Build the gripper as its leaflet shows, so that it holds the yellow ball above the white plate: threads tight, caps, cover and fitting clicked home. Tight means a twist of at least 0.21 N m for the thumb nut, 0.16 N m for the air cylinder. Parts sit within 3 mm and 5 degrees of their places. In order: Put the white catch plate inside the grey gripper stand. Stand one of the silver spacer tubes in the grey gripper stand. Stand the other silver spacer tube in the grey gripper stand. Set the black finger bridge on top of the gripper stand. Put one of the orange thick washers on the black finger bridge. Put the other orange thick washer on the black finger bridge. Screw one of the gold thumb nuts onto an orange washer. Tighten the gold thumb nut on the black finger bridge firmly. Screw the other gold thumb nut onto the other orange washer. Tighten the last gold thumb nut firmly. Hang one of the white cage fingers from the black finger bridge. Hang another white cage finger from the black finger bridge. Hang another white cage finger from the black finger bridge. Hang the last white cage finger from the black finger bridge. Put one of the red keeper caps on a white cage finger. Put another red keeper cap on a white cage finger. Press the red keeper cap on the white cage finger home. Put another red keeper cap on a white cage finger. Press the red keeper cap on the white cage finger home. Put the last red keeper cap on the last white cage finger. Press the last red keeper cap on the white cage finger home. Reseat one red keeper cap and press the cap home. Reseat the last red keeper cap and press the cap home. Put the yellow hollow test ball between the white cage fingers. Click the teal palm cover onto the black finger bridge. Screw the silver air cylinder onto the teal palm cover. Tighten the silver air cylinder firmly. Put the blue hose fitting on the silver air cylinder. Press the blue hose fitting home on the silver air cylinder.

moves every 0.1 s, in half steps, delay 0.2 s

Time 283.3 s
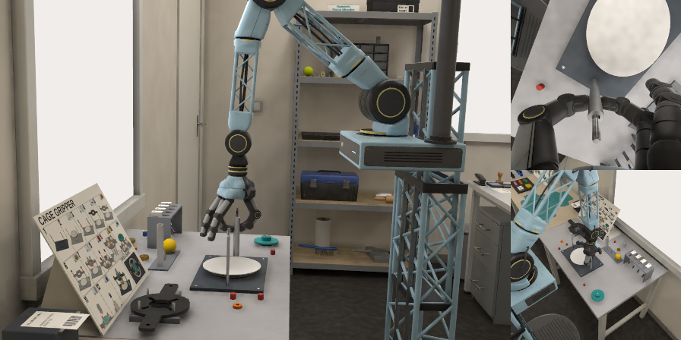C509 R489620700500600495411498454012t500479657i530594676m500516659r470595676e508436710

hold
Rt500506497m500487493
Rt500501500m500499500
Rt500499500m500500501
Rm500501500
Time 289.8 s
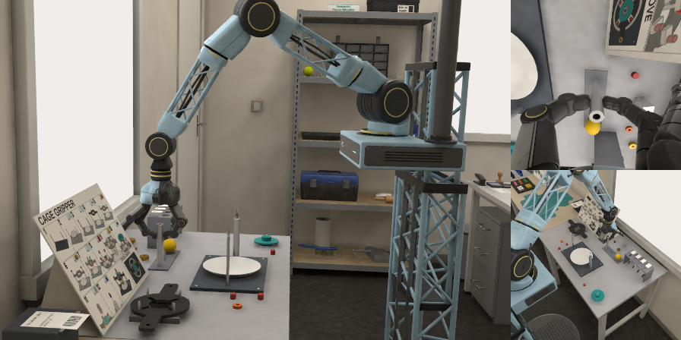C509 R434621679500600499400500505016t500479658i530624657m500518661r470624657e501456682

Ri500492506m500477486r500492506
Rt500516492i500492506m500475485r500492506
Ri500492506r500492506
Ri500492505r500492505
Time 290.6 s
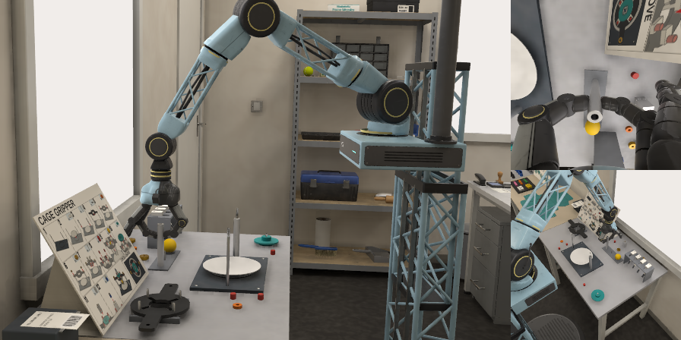C509 R434621679500600499400500505013t500479657i530605671m500516659r470605671e501456682

R501492502
R501476502
R500454500r500497501
R502436499
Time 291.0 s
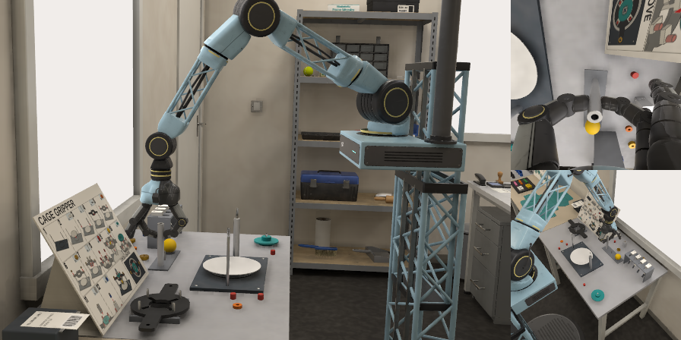C509 R434619679500600499400500505013t500479657i530599675m500516659r470597675e501454683

R506418495
R516400488
R533392474
R552398460t500513493i500499500m500476486
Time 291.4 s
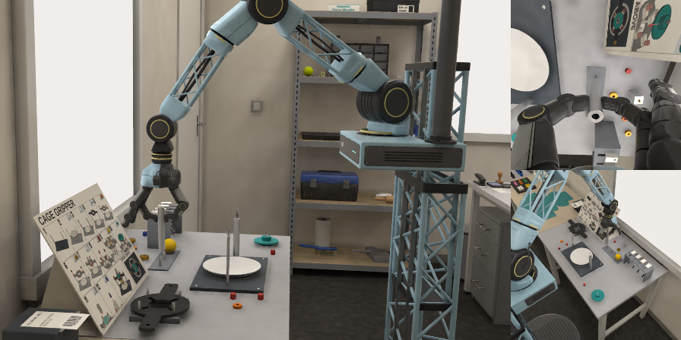C509 R435602678500600499400500505013t500479657i530599675m500515660r470595676e509443683

R565412447
R576426438i500498500m500477486e581438470
R583436434i500497501e582444469
R587444430e580450473
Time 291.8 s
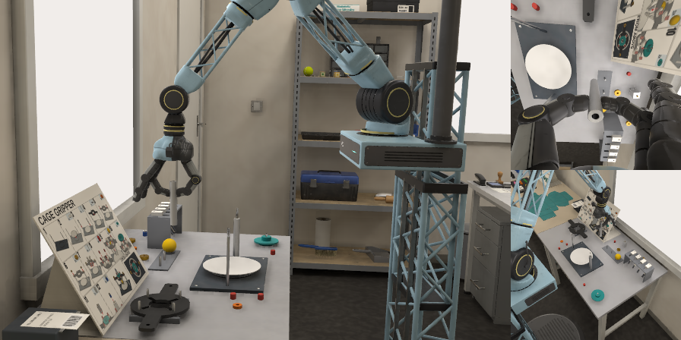C509 R448583668500600499400500505012t500479657i530597675m500515660r470595676e526427679

R589452429e577456478
R591458427e575460480
R594466425e572466479
R595472424e568470480
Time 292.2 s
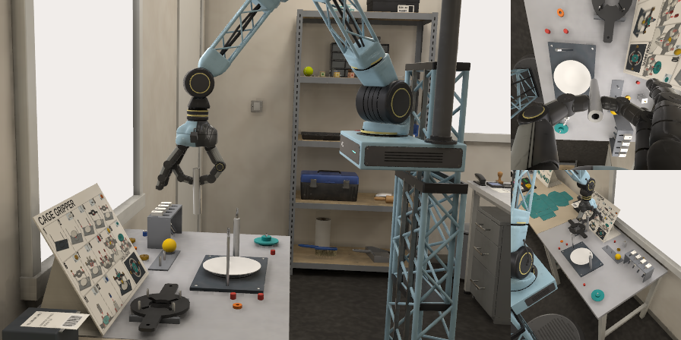C509 R467572653500600500400500505012t500479657i530595676m500515660r470595676e543417675

R584484432t500512494m500478487e555480483
R565496450e538490483
R538504471e519498488
R516504488499500498500e504500495
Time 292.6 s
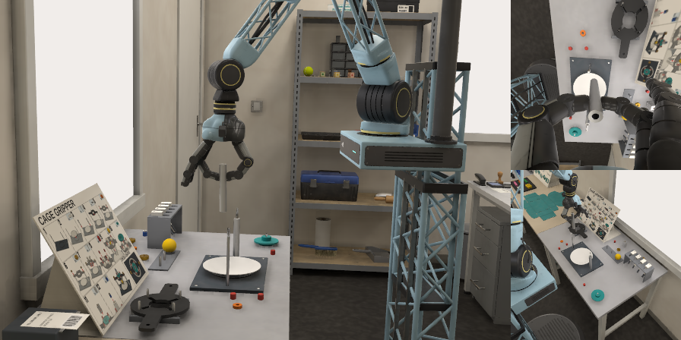C509 R484568639499600500400499505012t500479657i530595676m500515660r470595676e555412671

hold
hold
hold
R500516503497500502500
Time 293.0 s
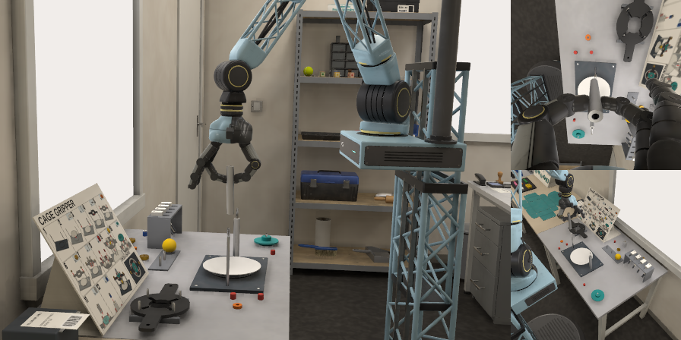C509 R486569637500600500400500505012t500479657i530595676m500515660r470595676e556412670

R499532506495500506500
R499540506
R500536503
R500530500
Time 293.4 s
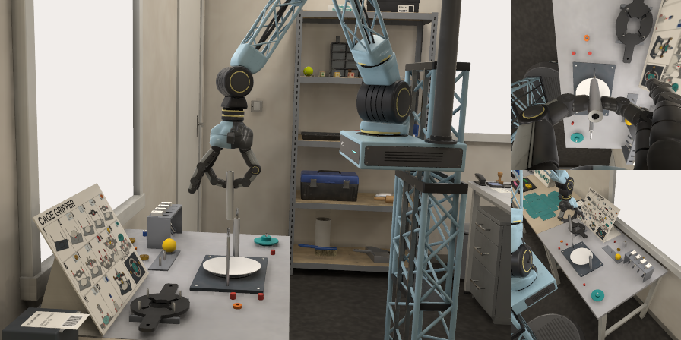C509 R486575638498600497400498505012t500479657i530595676m500515660r470595676e553414669

R500524500
R500514500
hold
hold
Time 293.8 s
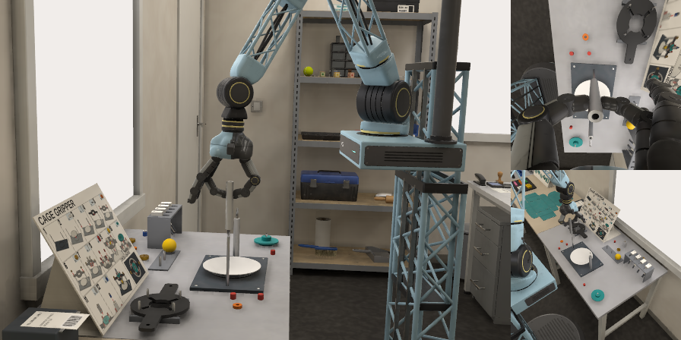C509 R486580638497600497400498505012t500479657i530595676m500515660r470595676e550416667

hold
R498534501
R498572501
R498592501
R500588500
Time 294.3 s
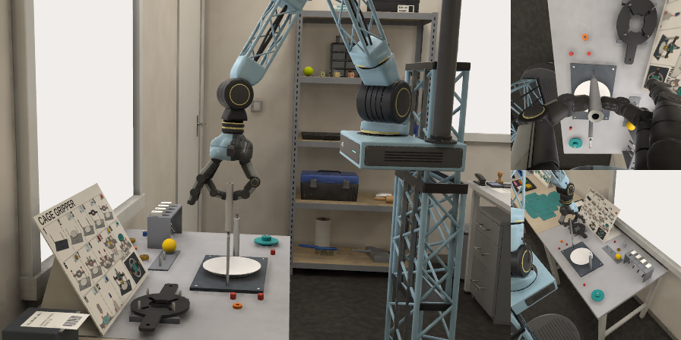C509 R486585638497600497400497505012t500479657i530595676m500515660r470595676e545420665

R501586502
R500586500
R500588500
R501582502
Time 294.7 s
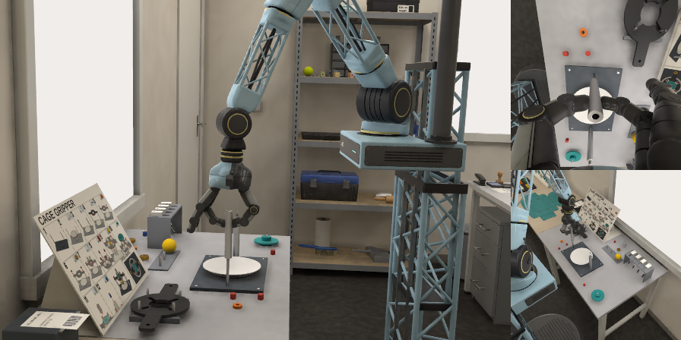C509 R486604638498600498400498505012t500479657i530595676m500515660r470595676e534432659

R501556502
R498526501
R500506500
R500500500498500501500
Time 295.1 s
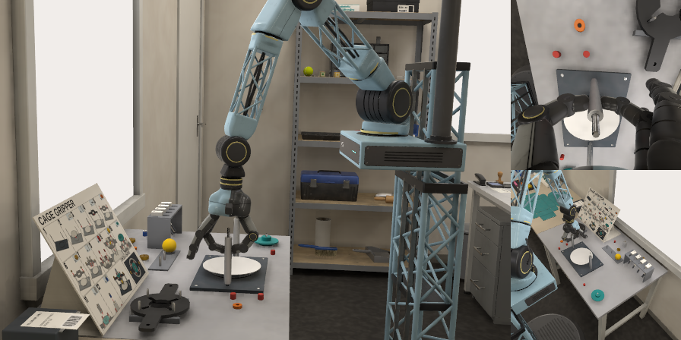C509 R486619638498600498400498505012t500479657i530595676m500515660r470595676e526441657

hold
hold
Rt500509495m500482490
Rt500503504i500499500m500487498r500499500
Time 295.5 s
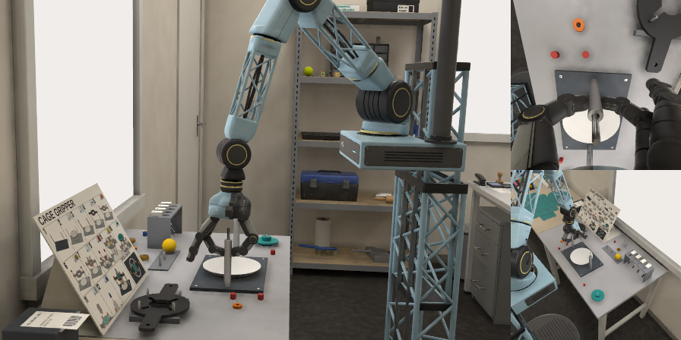C509 R486619638497600497400497505012t500479657i530595676m500515660r470595676e526441657

Rt500482518i500498501m500515517r500498501
R501500502t500448523i500497502m500553522r500497502
Rt500436514m500570514r500497502
Ri500498501m500548503
Rt500471495m500524496
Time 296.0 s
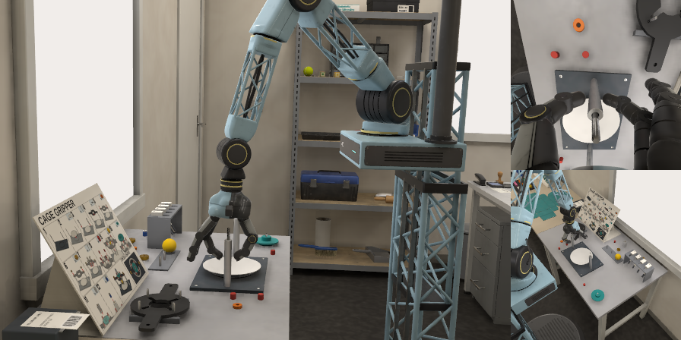C509 R486619638497600497400497505076t500449679i530593677m500548682r470593677e526441657

Ri500499500m500513496
Rt500494497
R500498500t500499499i500498500m500503499r500498500
R500482500
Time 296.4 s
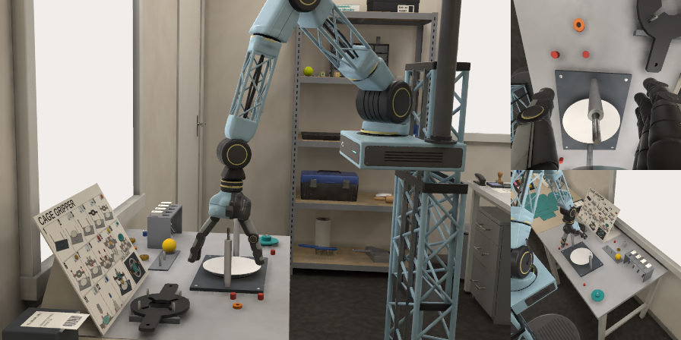C509 R486619638497600497400497505152t500410677i530591678m500587679r470591678e526441657

R500464500t500506502i500496501m500496501r500496501
R499438498t500499500i500501500m500501500r500501500
R494426492t500504501i500498500m500499500r500498500
R463444458502500499500t500498498i500500499m500501499r500500499
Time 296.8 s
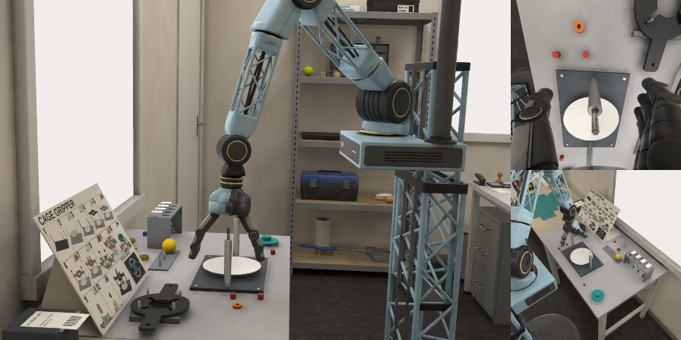C509 R486614638497600497400497505152t500412677i530588679m500587679r470588679e530436659

R429474421t500501500i500499500m500499500r500499500
R412504399503500498500t500497499i500501500m500501500r500501500
R410520397i500501500m500501500r500501500
R413530403502502499500e473588440
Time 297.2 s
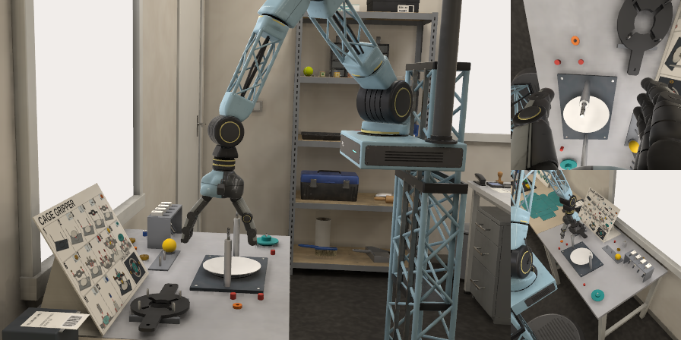C509 R476605627498600497400498505152t500411677i530587678m500588678r470587678e533439652

R414538405e470598445
R419552408500500500500e463606453
R427560415499500498500e457610467
R445562439e460596481
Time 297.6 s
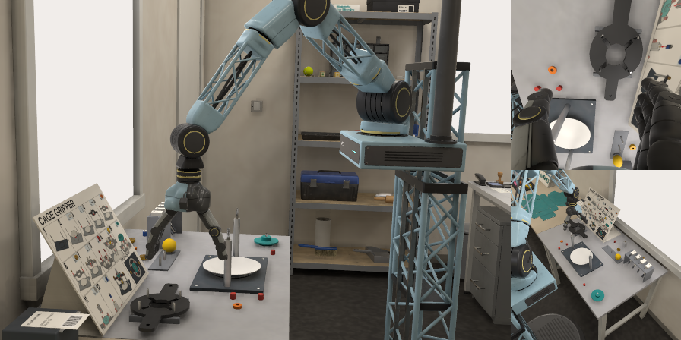C509 R457612606500600500400500506152t500409676i530588678m500588678r470588678e527459641

R466560466e471572489
R486536485e486536495
Re494510499
R498500501
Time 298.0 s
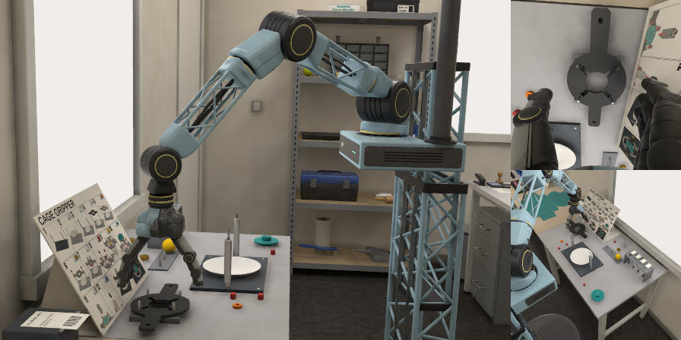C509 R447624595501600500400501506152t500409676i530588678m500588678r470588678e521476637

R498500501
R500502500
R504512502
R508524504
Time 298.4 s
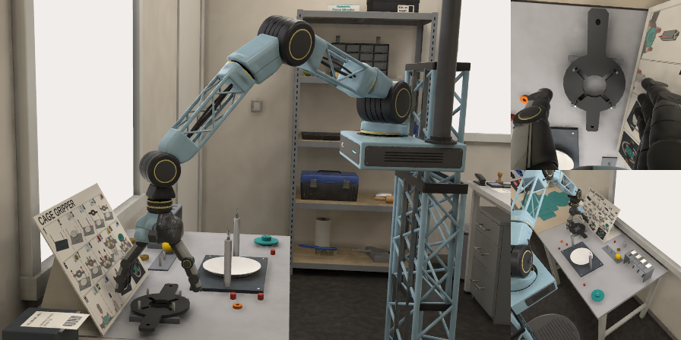C509 R447625594501600499400501506152t500409676i530588678m500588678r470588678e520476637

R506532505
R502534503
R501534502
R500532500
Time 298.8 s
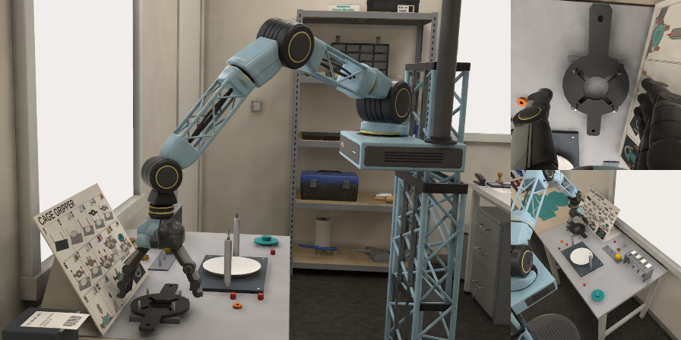C509 R448630595501600499400501506152t500409676i530588678m500588678r470588678e519479637

R500526500
R500518500
R500508500
hold
